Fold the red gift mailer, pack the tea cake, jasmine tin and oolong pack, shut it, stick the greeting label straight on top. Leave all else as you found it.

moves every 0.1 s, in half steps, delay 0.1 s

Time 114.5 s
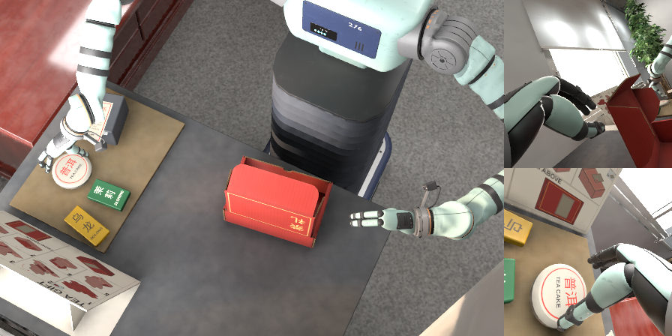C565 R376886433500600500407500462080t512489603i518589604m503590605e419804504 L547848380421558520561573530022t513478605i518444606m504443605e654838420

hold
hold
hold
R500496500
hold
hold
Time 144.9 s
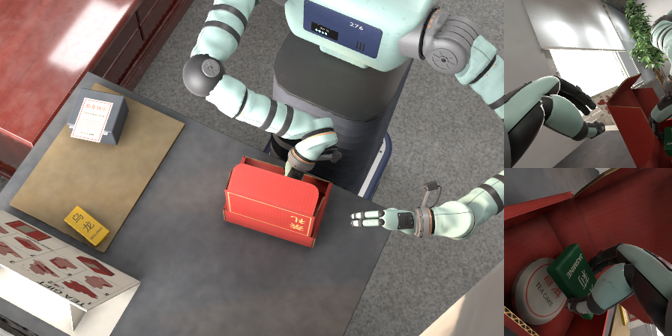C565 R506885409465593513467500405049t513510605i518572605m503572605e465811449 L547849380421558520561573530022t513478605i518444606m504443605e654837420

R500534504
R498528502
R500520502
R500514502
hold
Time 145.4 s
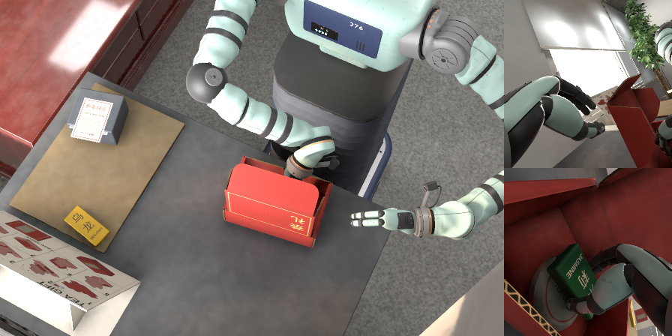C565 R506894409465593512467500405049t513510605i518572605m503572605e466818449 L547848380421558520561573530022t513478605i518444606m504443605e654837420

hold
hold
Rt500513499i500492500m501495500
Rt500501500i500499500m500499500
Rt500499500i500501500m500501500
Rt500499500i500502500m500502500
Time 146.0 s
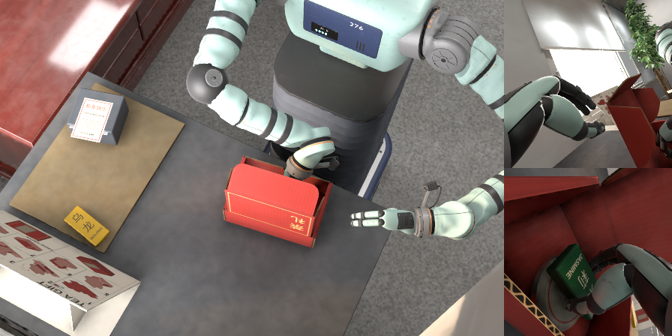C565 R506895409465593512468500405051t512508605i518572606m504573605e466819449 L547849380421558520561573530022t513478605i518444606m504443605e654837420

Rt500499500i500502500m500502500
Rt500498500i500503500m500503500
R500496504t500490500i500508500m500508500
Rt500487500i500510500m500511500
Rm500508500
